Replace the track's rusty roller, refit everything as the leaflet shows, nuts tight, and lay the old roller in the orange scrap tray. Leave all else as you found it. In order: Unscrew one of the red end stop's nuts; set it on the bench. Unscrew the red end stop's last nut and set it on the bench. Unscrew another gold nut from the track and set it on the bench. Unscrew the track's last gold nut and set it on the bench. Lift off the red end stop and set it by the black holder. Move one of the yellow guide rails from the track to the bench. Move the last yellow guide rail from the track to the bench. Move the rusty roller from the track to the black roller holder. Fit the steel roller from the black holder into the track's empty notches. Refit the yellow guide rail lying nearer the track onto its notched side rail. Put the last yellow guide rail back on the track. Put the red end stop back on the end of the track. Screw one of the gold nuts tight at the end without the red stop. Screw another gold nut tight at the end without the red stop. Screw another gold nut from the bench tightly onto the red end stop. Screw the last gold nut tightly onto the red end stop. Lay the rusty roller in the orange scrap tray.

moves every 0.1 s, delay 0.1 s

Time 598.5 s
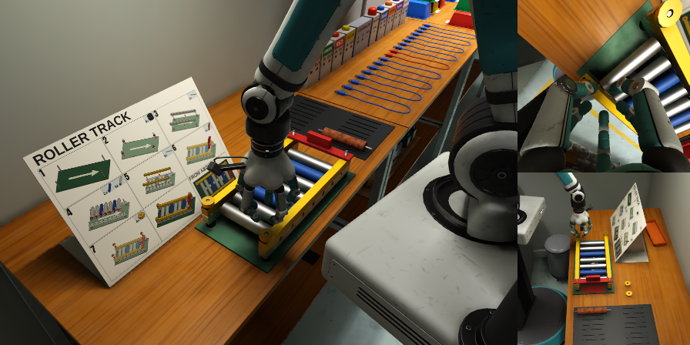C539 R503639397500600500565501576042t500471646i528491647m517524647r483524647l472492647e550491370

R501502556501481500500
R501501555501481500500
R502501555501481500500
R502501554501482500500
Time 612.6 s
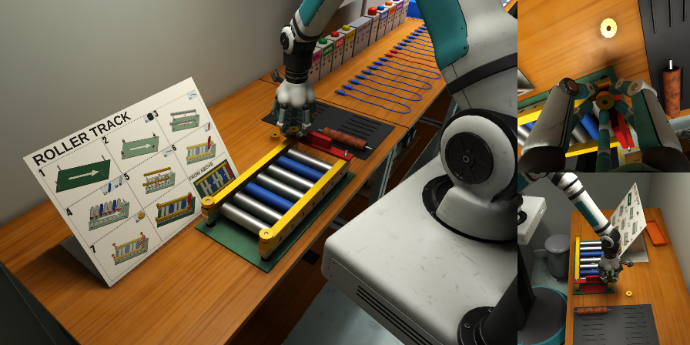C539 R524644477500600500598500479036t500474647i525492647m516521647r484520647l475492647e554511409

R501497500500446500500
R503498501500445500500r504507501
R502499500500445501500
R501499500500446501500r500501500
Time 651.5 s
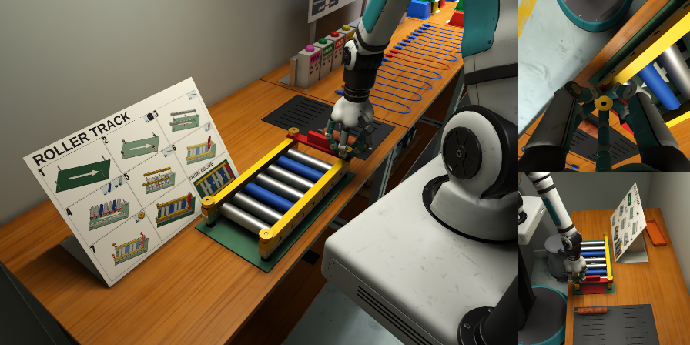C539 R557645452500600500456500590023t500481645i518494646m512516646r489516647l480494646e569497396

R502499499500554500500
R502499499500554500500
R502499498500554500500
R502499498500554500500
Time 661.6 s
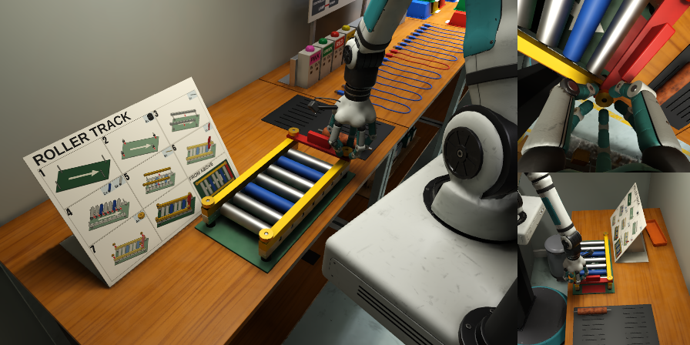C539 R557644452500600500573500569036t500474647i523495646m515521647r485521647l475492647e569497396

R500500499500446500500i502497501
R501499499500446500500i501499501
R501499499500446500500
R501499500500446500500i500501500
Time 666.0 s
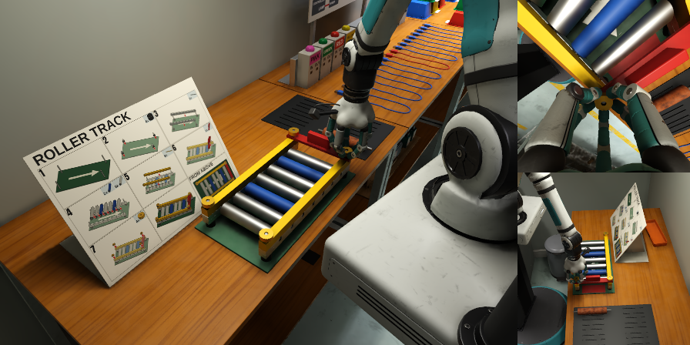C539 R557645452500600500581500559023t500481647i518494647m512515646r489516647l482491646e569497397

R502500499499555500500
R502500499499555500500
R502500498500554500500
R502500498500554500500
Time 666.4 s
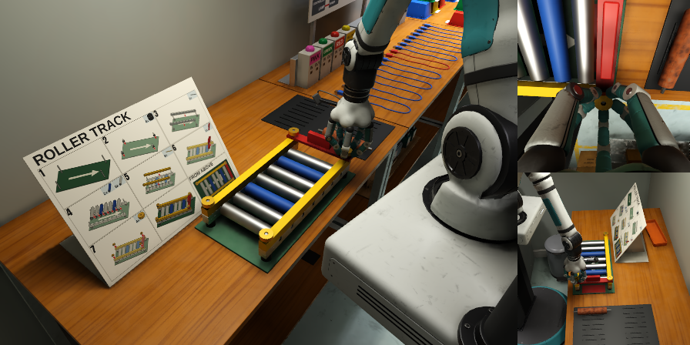C539 R557645452500600500599500483023t500481647i518494647m512516646r488516647l482490646e569497397

R502500498500554500500t500508496i489503495m491493495r506490495l510503495
R502500498499554500500t500502499i497501499m497498499r502497499l503501499
R501500498499552500500t500499500i501500500m500501500r500501500l499500500
R501500498500535499500m500501500
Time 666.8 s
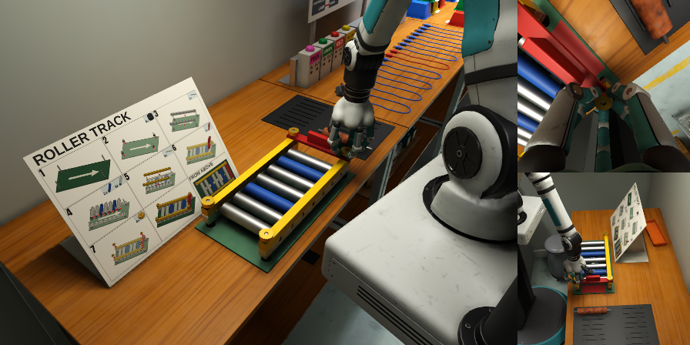C539 R557645452499600500557500418025t500480647i519494647m512516646r488517647l481490646e569497397

Rm500501500r499501500
R501500499500502500500t500500499i501500500m500501500l499500500
R501500499t500497499i503499499m502503499r498502499l497499499
Rt500494499i506498499m503505499r497504499l494500499
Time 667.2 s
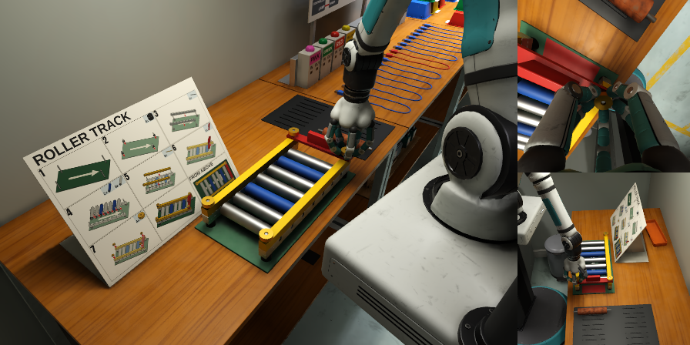C539 R557645452500600500547500412028t500478647i521494647m513517646r487518647l480489646e569498397

Rt500494500i505498500m503505500r498503500l494501501
R501499499500497500500t500497500i503499500m501503501l496502501
R501499499500480500500m500501501l499502501
R501499500500460500500t500501500
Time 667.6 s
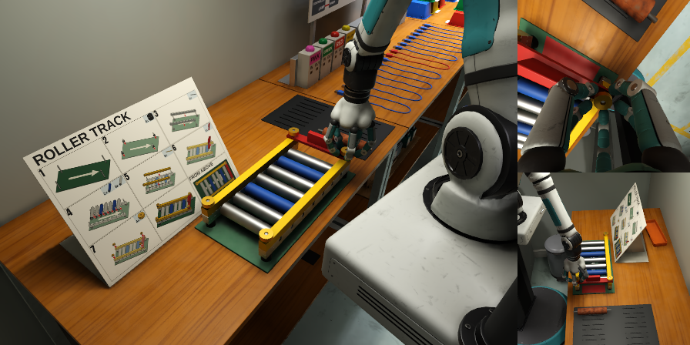C539 R557645452500600500557500418037t500473646i525492646m516522647r485521647l475491646e569498397

R500498500500449500500
R500498499500446500500
R501497499500446500500
R501497499500446501500
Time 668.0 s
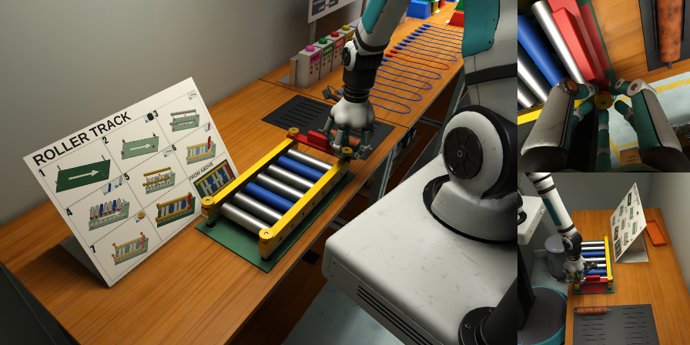C539 R557645452500600500598499482037t500474646i525492646m515522647r485521647l475492646e569497397

R501497499500446501500
R501499499500446500500
R501499500500446500500
R500500499500446500500
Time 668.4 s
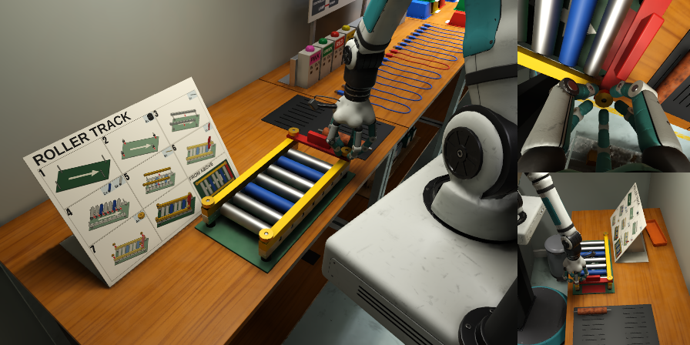C539 R557644452500600500582500558037t500474646i523496645m515521647r485521647l475492646e569497396

R499500500500446500500i502495502
R499500499500445500500i503495502
R500499499500446500500i501498501
R501499499500446500500
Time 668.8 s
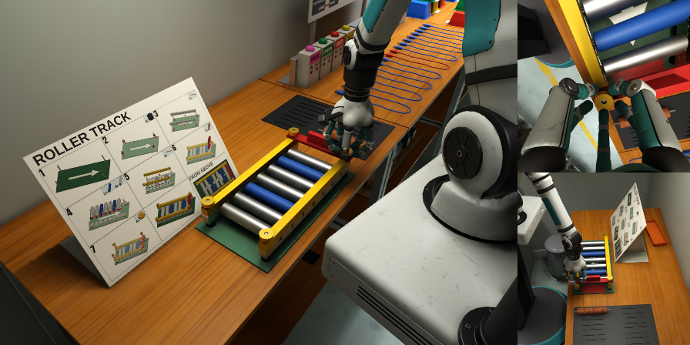C539 R557644452500600500515500599037t500474647i525491647m515521647r485521647l475492646e569497396

R501499500500446500500i500501500
R501500499500446500500
R500500499500446500500m505500501
R500500499500446500500m506501501
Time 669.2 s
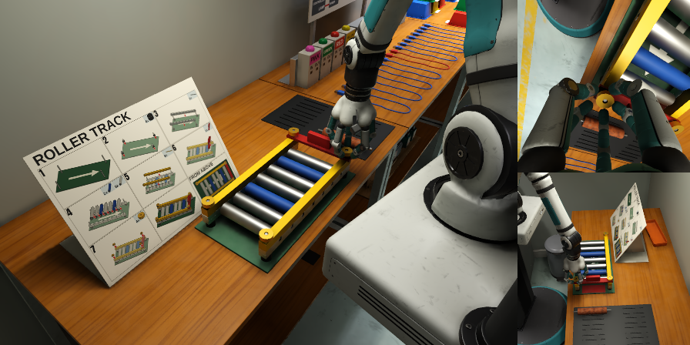C539 R557644452500600500440500580035t500474647i525492647m513521646r485521647l475492646e569497396

R500500500500445500500m503500501
R501499500500445500500m501501500
R501499499500446500500m499500500
R501499499500446500500
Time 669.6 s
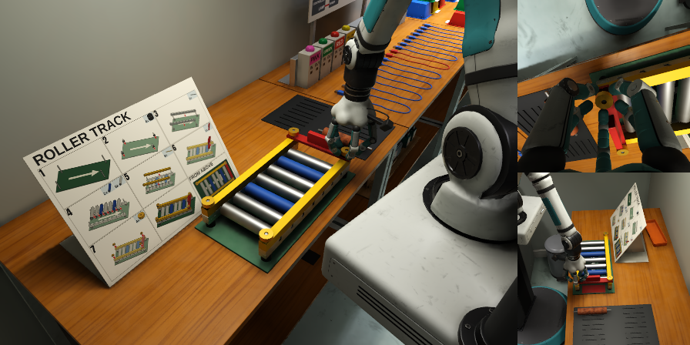C539 R557644452500600500401500512035t500474647i525492647m516521647r484517646l475492646e569497396

R499500499501446500500r501505501
R499500499501446500500r501505501
R500500498500446499500r500505501
R501500499500446499500r500501500
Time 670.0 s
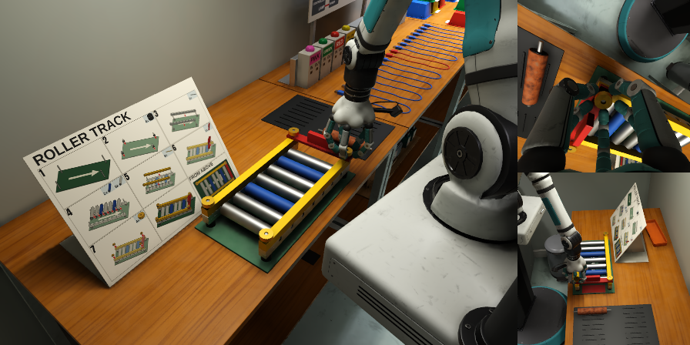C539 R557644452500600500422500437036t500474647i525492647m515521647r485522647l475492646e569497396

R501501500500446500500t500503500i496501500m498497500r502496500l503501500
R501502500500446501500t500505500i495502500m497496500l504502500
R500502498500454500500i495502500m497496500r503495500l502506501
R499501498500474500500t500505500i494502500m497496500l495503501
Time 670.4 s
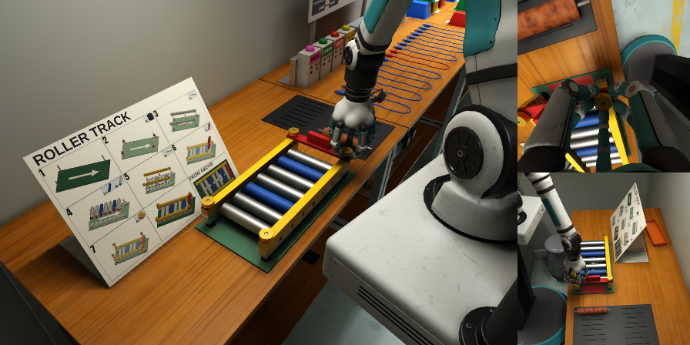C539 R557645452500600500486500401029t500478647i521493647m513518647r486519647l482489646e569497397

Rt500505500i494502500m497496500r500500499l495503501
Rt500505500i494502500m497496500
Rt500502498i495501497m497497497r504495497l502505499
R500501498500509499500t500506496i491503494m494492494r508489495l509507496
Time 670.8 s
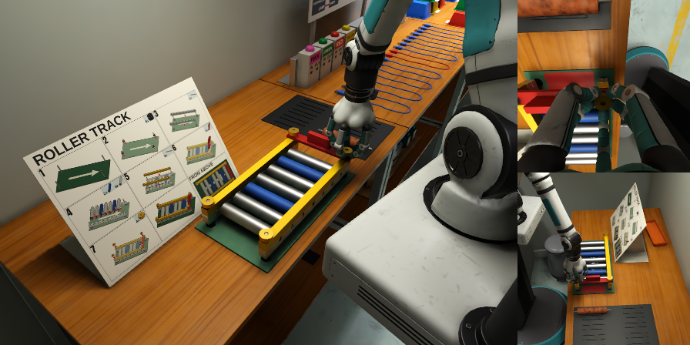C539 R557645452499600500494500400026t500480647i518495648m511516647r486518646l481490646e569497397

R499501498500529499500t500510494i486504491m491488491r511485492l515508493
R500500498500547500500i486505491l514507492
R500500499499554500500m489490492r507487492
R500500499499555500500m488490492
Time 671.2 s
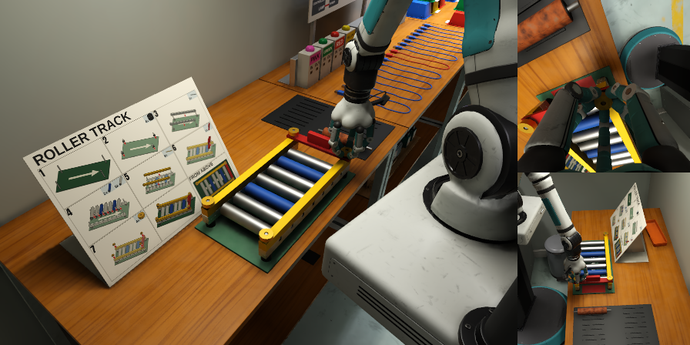C539 R557645452500600500441500420023t500481646i518494646m513514646r489517646l482491646e569497397

R501500499500555500500
R501500499500555500500r507486493l512506493
R500500499500554500500
R500500500500554500500
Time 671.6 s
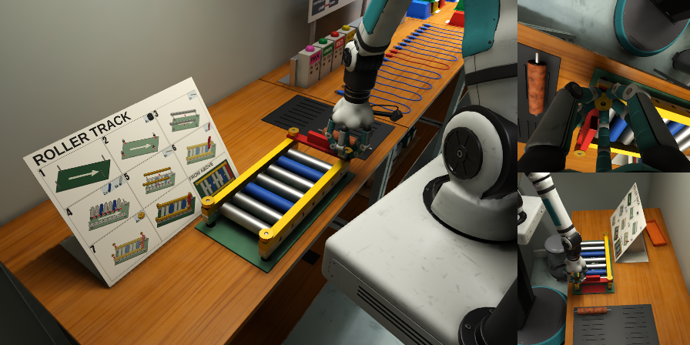C539 R557645452500600500401500487023t500481646i517495646m512515646r488517646l482490646e569497397

R501500500500554500500l513506492
R501500500499555500500
R501500500499555500500
R501500500500554500500
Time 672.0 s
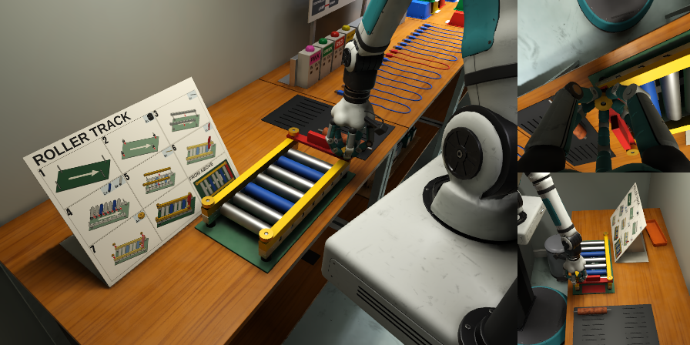C539 R557645452500600500422500563023t500481646i518495646m512515646r488517647l483490645e569497397

R502500500500554500500m488490492r507486492l513506493
R502500500500554500500
R502500500500554500500
R502500500499555500500
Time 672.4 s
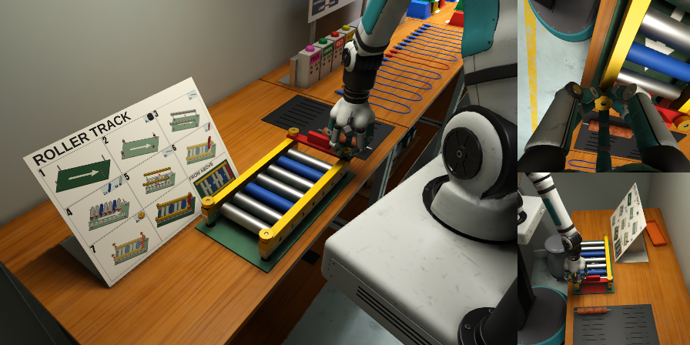C539 R556645452500600501490499599023t500481646i518495646m513514646r489517647l483491645e569497397

R502500500499555500500m486491492
R502500499499554500500
R502500499500554500500
R503500498500554500500
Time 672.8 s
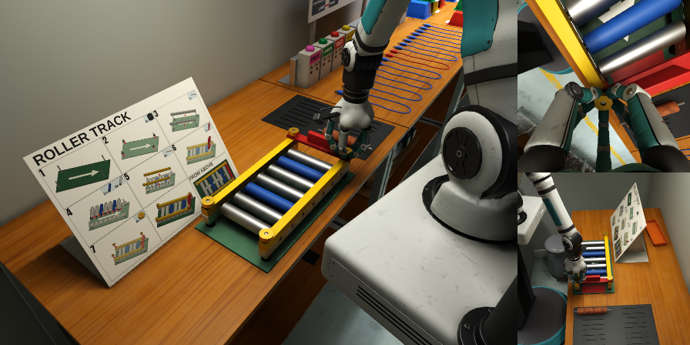C539 R556645452500600500565500576023t500481646i518495646m511515646r488516646l483490645e569498397

R503500498500554500500
R502500498499555500500
R502500498499555500500
R502500498499555500500
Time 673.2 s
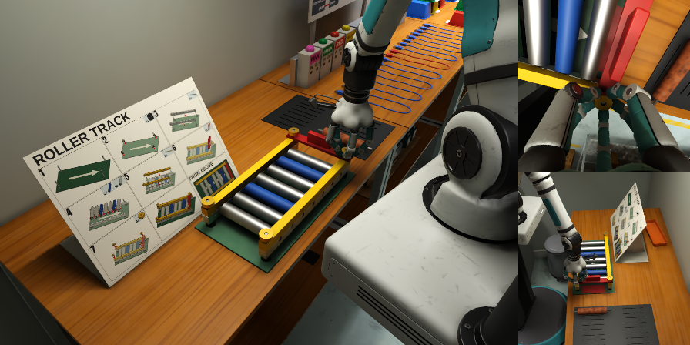C539 R557645452500600501600500507023t500481646i518495646m511515646r488516646l483489645e569497397

R502500498499554500500
R502500498499554500500t500508495i489503494m490492493r506489494l511506494
R501500497500554500500t500503499i496501498m496497498r503496498l504502498
R501500497500554499500t500499500i501500500m501500500r500501500l500501500
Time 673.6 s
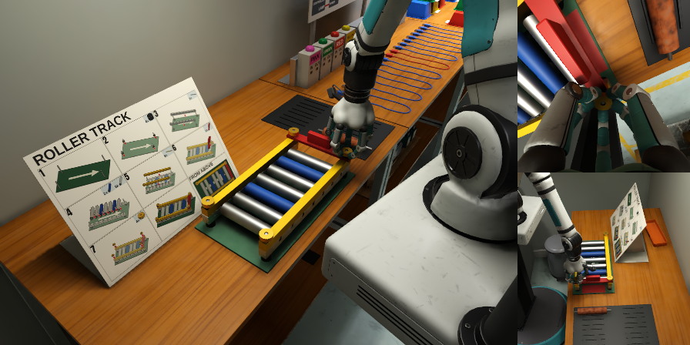C539 R557645452500600500574500433024t500480646i518495646m511515646r487516646l482489646e569498397

R501500498500538500500m500501500l499500500
R500500498500517500500i501500500m500501500r499501500
Rt500500499m500502500l499500500
R501500499t500498500i502500500m501503500r498502500l498499500
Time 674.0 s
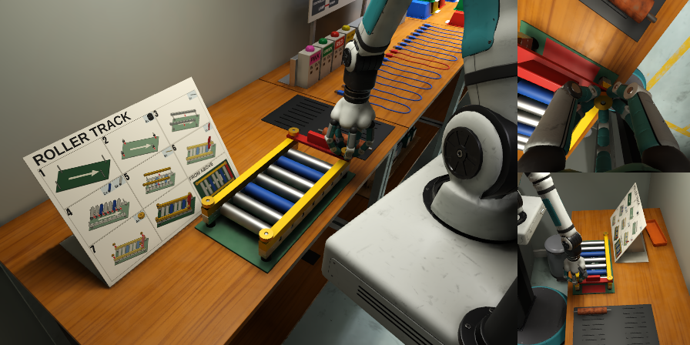C539 R557645452500600500547500412027t500478647i520494647m513516647r487517647l481489646e569498397

Rt500496500i504499500m502504500r498503500l496499500
R501499499500499500500t500496500i504499500
R501499499500484500500l498500500
R501499499500463500500t500499500m501502500r499501500l499502500
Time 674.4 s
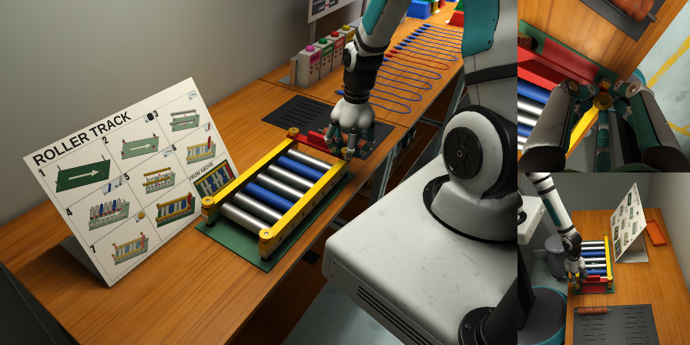C539 R557645452500600500555500416035t500474646i524493647m515520647r485520647l478488646e569498397

R500499500500450500500i501499500m500501500l499503501
R500498500500446500500r500501500l498503501
R501497499500446500500
R501497499500446500500
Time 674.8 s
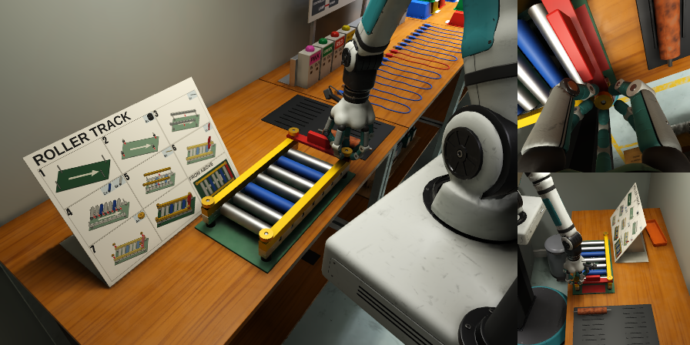C539 R557645452500600500597500478036t500474646i524492647m515521647r485521647l476491647e569497397

R501497499500446501500
R501498500500446501500
R501499500500446500500
R500500499500446500500
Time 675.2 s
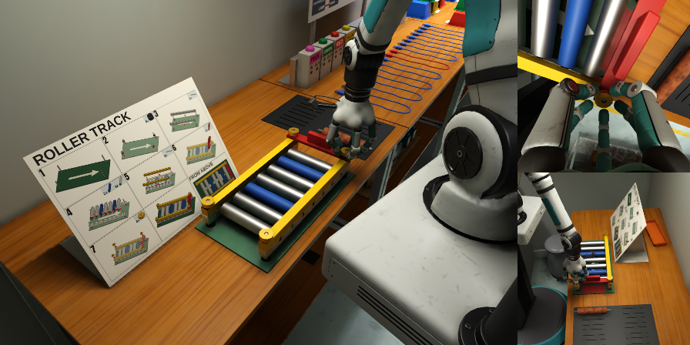C539 R557644452500600500584500554036t500474646i522496646m515521647r485521647l476491647e569497396

R499500499500445500500i503495501
R499500499500445500500i503494501
R500500499500446499500
R501499499500446499500i501500500
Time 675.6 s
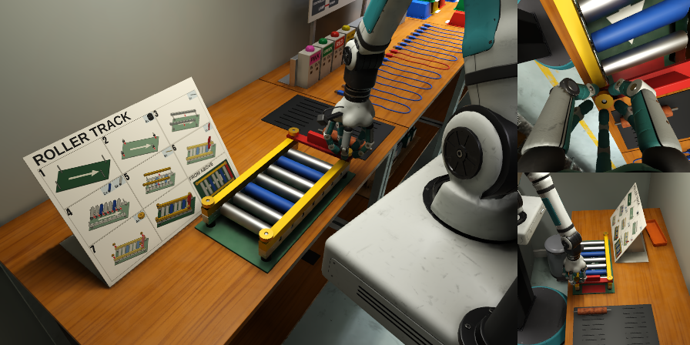C539 R557644452500600500509500600036t500474646i525490647m515521647r485521647l476491647e569497396

R501499499500446500500i500501500
R501499499500446500500
R499500499500446500500m505501501
R499500499500446500500m506501501
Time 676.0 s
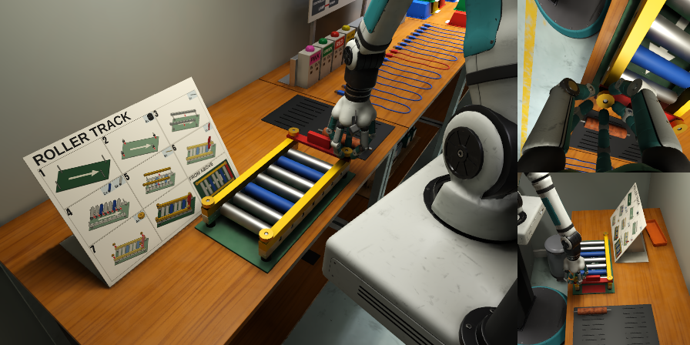C539 R557644452500600500443500582035t500474646i525491647m512521646r485521647l476491647e569497396

R500500499500446500500m505500501
R501499500500446500500m501500500
R501499500500446500500
R501499499500446500500
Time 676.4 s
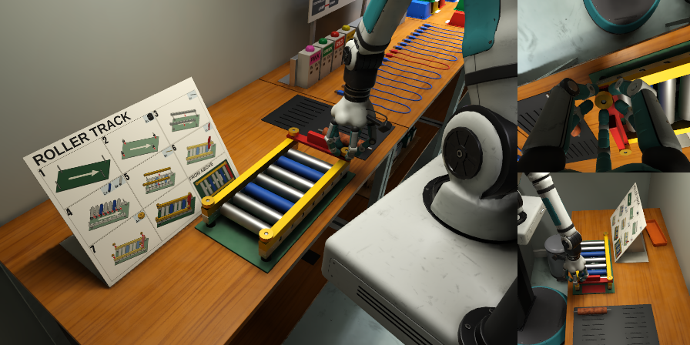C539 R557644452500600500401500517035t500474646i525491647m516521647r482516646l476491647e569497396

R500500498500446500500r502504501
R499500499500445499500r501506502
R499501499500445499500r501507501
R500501499500446500500r500503500
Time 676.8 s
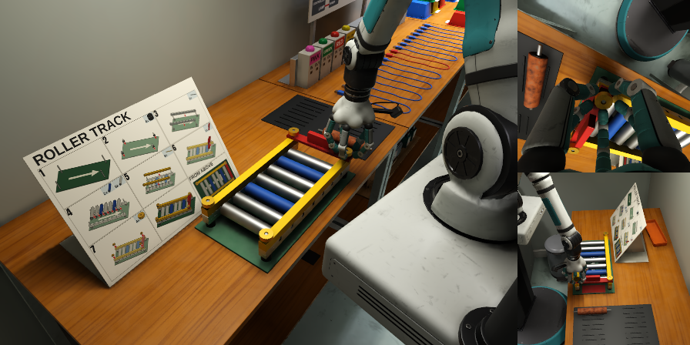C539 R557645452500600500426500433037t500474646i525491647m516521647r485522647l476491647e569497397

R501501499500446500500t500502500i497501500m498498500r502497500l503502500
R501501499500446500500t500505500i495502500m497496500r502495500l505502500
R501501498500451500500m497496500
R499501498500470500500t500505500i495502500m497496500r503495500l496505501
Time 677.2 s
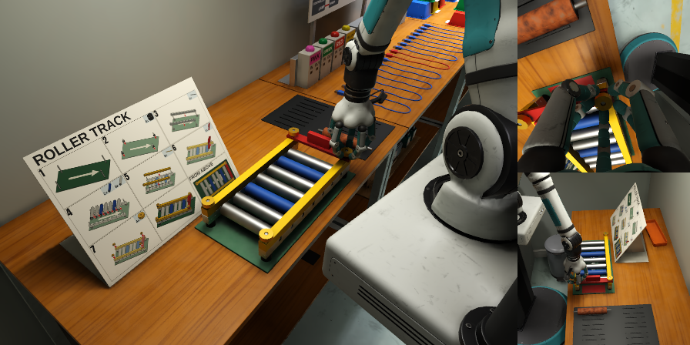C539 R557645452500600500484500401030t500478647i522493647m513518647r486519647l483488646e569497397

Rt500505500i495502500m497496500r501499499
R500501498t500505500i495502500m497496500
R500501498500500500500t500501499i499500499m499499499r501498499l498505500
Rt500504497i494502496m496494496r506492496l505507497
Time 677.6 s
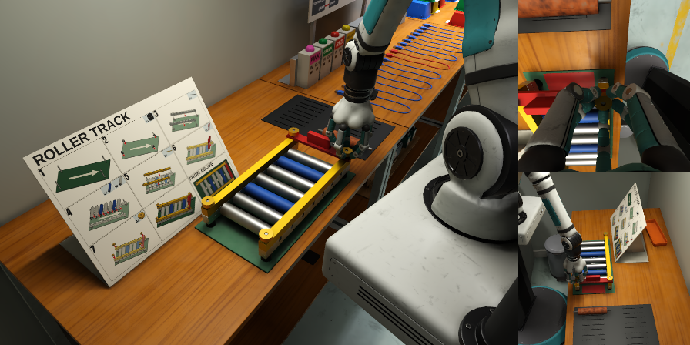C539 R557645452500600500493500400026t500481647i518494647m512516648r486519647l482489646e569497397

Rt500508495i489503493m492489492r509487493l510508494
R500501498499506500500t500513493i483505490m488485489r512484490l515510491
R500500498499525500500t500514493i481506489m486483488r513482489l517511489
R500500498500544499500t500515492i481507488r512482488l518511489
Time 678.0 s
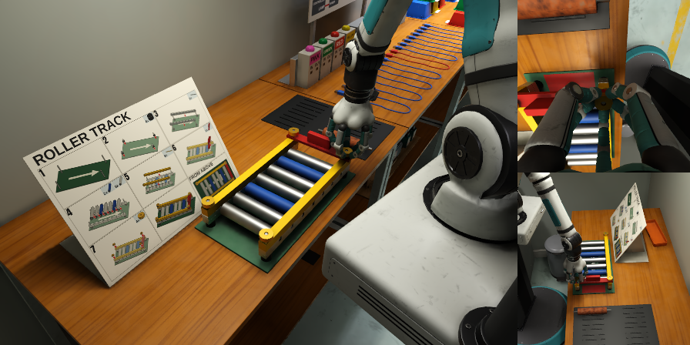C539 R557645452499600500479500402023t500481646i518494646m513515646r489517646l484490646e569498397

R500500498500553499500l517510489
R500500498499556500500t500514492m485485488
R500500498499556500500
R500500499500556500500
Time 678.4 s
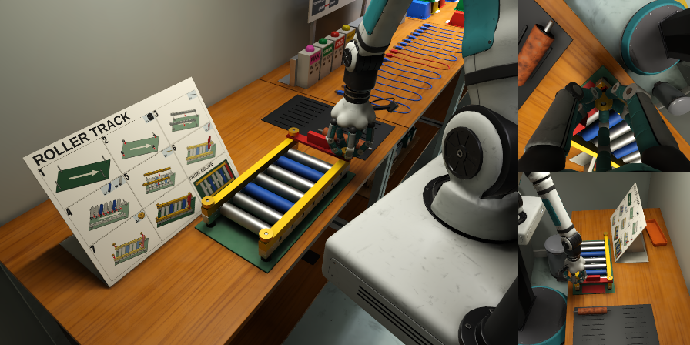C539 R557645452500600500411500454023t500482646i517495646m512515646r488517646l484490645e569498397

R500500499500555500500
R500499499500555500500
R500499500500555500500
R500500500499555500500i481505489m484485487r511481487l518510488
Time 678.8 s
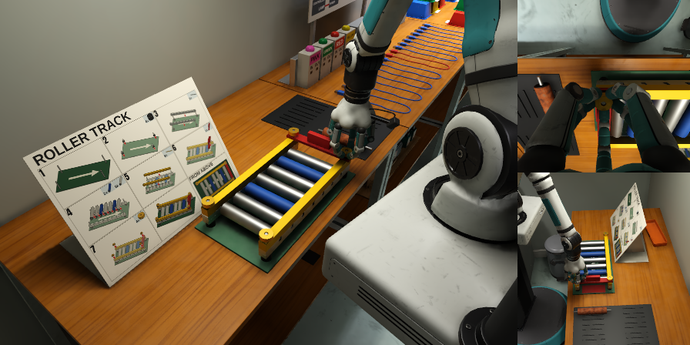C539 R557645452500600501403499524023t500482646i517495646m512515646r488517647l484490645e569497397

R500500500499555500500
R501499500500554500500
R501499500500554500500
R501499500500555500500
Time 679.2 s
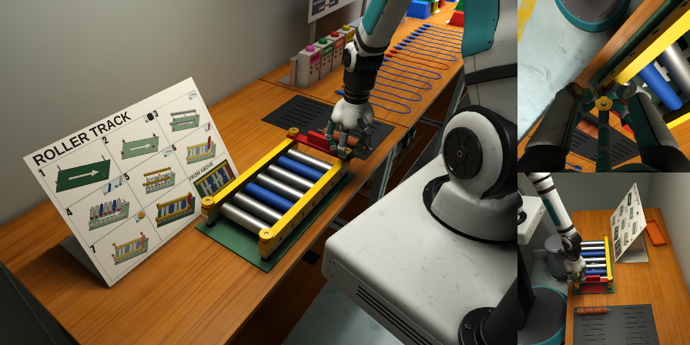C539 R557645452500600500449500586023t500482646i517495646m512515646r488517646l484489645e569498397

R502499500500555500500
R502500500499554500500
R502500500499554500500m482486487r511481488l518509489
R502499500499555500500
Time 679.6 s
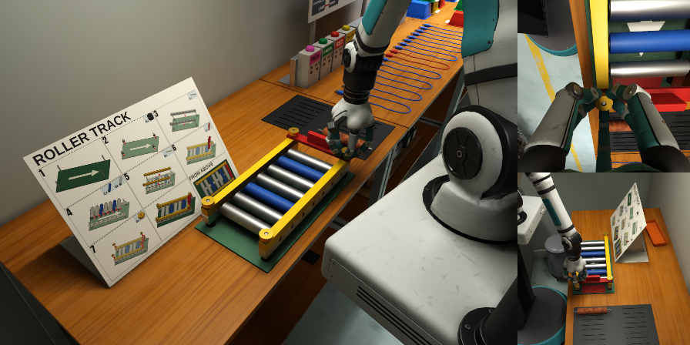C539 R556645452500600500527500596023t500482646i518494646m512515646r488517646l484489645e569498397

R502499499500555500500
R503499499500555500500
R503499499500554500500
R502500499499555500500
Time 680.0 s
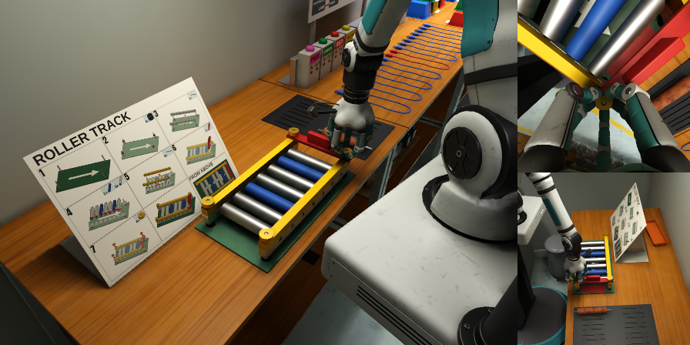C539 R556645452499600501588500548023t500482646i517493647m513514646r490517646l484490645e569497397

R502500499498552499500i481508488m480487487r509481489
R502499499499533499500
hold
Rr509480488l519508488
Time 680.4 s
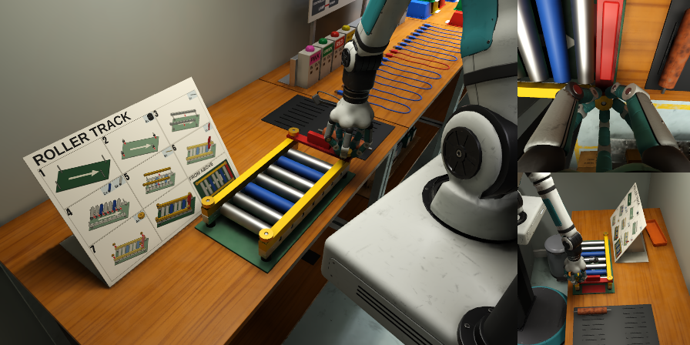C539 R556645452500600501600500501023t500482646i517493646m513514646r489517646l484490646e569498397

hold
R503499498499504500500
R503499498499523500500
R502499498500540500500i482508488m479488487r508480488l519507488
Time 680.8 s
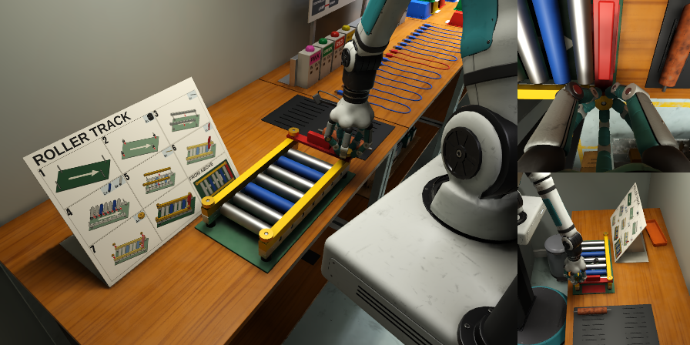C539 R556645452500600500599500487023t500481646i517493646m513514646r489517646l484490645e569498397

R502499498500532500500
R502499498500514500500
Ri483510489m478489487r507479488l520505488
hold
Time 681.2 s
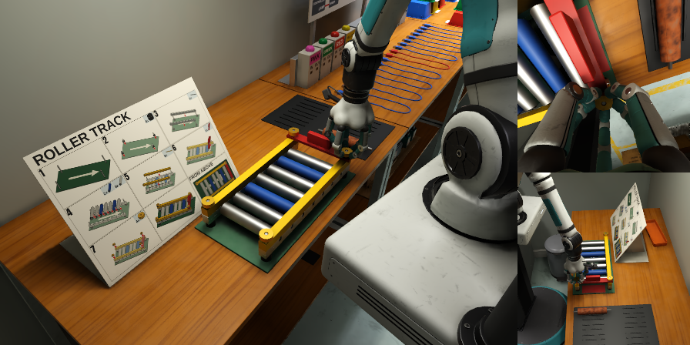C539 R556645452500600500592500460023t500481646i517493646m513514646r490517646l484491646e569498397

Rt500511494i486508491m483489489r508484490l517504490
Rt500504498i494503497m493496497r502493497l507502497
Rt500499500i500499500m500501500r500501500l500501500
Rm500501500l499500500
Ri500501500r499501500
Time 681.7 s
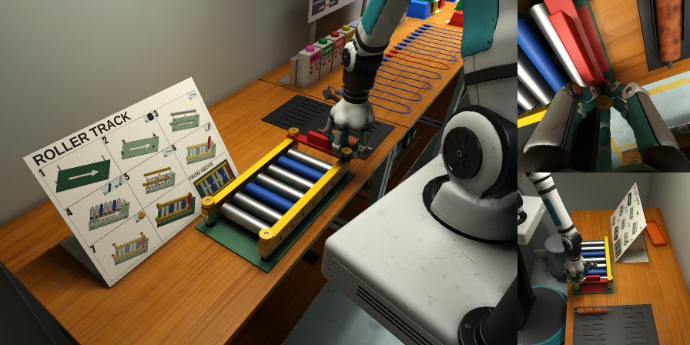C539 R557645452500600500592500460027t500479647i519491647m516515647r490519647l482490646e569498397

Rt500500499i500501499m499501499l499500499
Rt500498499i502501499m500503499r498502499l498500499
Rt500494500i507499499m502507500r495504500l493499500
Rt500491500i510499499m503510500r494505500l491500500
Rt500493500i508499500m502506500l493501501
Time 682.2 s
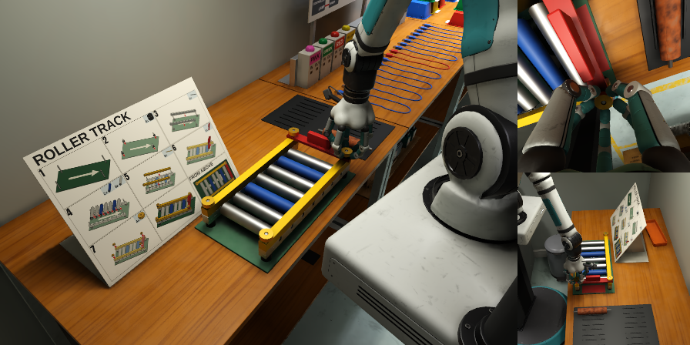C539 R557645452500600500592500460034t500475646i522491646m516519646r487521646l478489645e569498397

Rt500497500i504500501
Rr499500500
Rt500499501
Ri499500500
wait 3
R501496500
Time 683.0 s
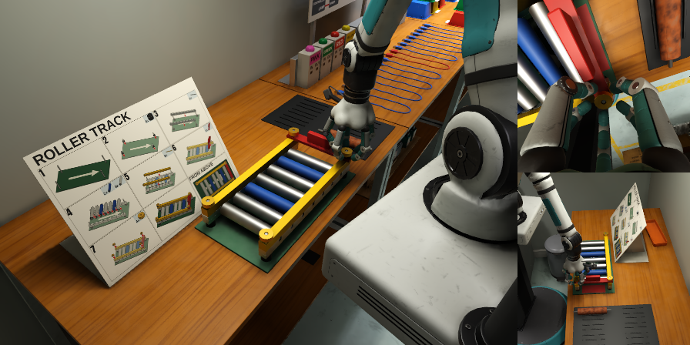C539 R557645452500600500592500460042t500471646i528491647m518523646r483523646l473491646e569498397

R501491500
R502484504
R503478509
R504479515
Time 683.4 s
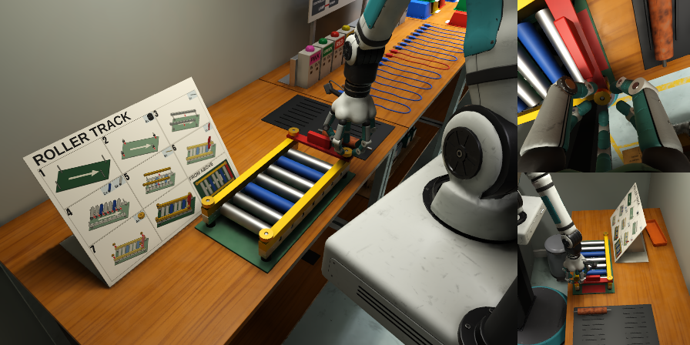C539 R557639454500600500592500460042t500471647i528491647m518523646r483523646l473491646e570495394

R505483520
R505489518
R503494512
R502497505
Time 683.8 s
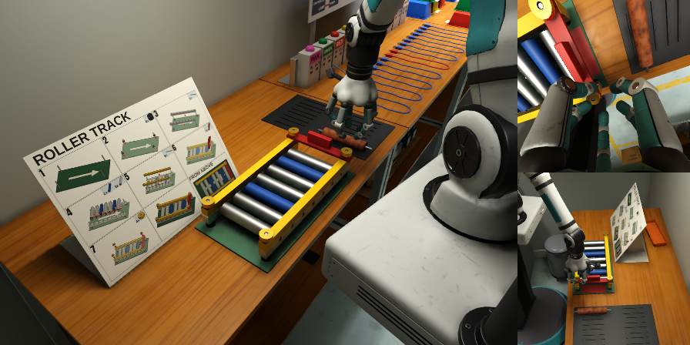C539 R559634461500600500592500460042t500471647i528491647m518523646r483523646l473491646e571496394

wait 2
Rl499500500
Rt500493503i511497503m504506503r495506503l489497504
Rt500474506i532490506m515521506r484521506l467490506
Rt500456504i567478494m525535504r472538504l441481499
